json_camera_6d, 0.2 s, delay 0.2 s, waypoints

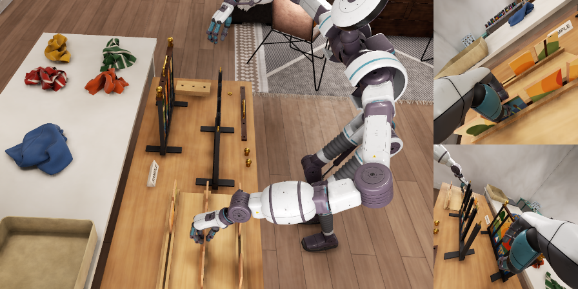R 10 -525 2085, -15 81 57, -64 36 -68, 41, tips 21 27 153, 30 88 155, 6 88 154. L -47 358 1624, -7 74 67, 100 8 3, 3, tips 22 -45 153, 30 -68 155, 6 -69 155. Base. Camera 1453, 4 -74 -67
{"right": {"position": [0.010, -0.525, 2.085], "rotation": [0.754, 0.464, -0.465, -0.640, 0.358, -0.680], "gripper": 0.041, "thumb": [0.021, 0.027, 0.153], "index": [0.030, 0.088, 0.155], "middle": [0.006, 0.088, 0.154]}, "left": {"position": [-0.047, 0.358, 1.624], "rotation": [0.032, -0.670, 0.741, 0.997, 0.077, 0.026], "gripper": 0.003, "thumb": [0.022, -0.045, 0.153], "index": [0.030, -0.068, 0.155], "middle": [0.006, -0.069, 0.155]}, "base": [0.000, 0.000, 0.000]}

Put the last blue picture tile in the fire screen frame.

{"right": {"position": [0.009, -0.525, 2.085], "rotation": [0.751, 0.465, -0.469, -0.644, 0.359, -0.675], "gripper": 0.041, "thumb": [0.022, 0.028, 0.153], "index": [0.030, 0.088, 0.155], "middle": [0.006, 0.088, 0.155]}, "left": {"position": [-0.046, 0.346, 1.613], "rotation": [0.041, -0.670, 0.741, 0.996, 0.082, 0.019], "gripper": 0.000, "thumb": [0.024, -0.065, 0.146], "index": [0.030, -0.053, 0.149], "middle": [0.007, -0.062, 0.152]}, "base": [0.000, 0.000, 0.000]}
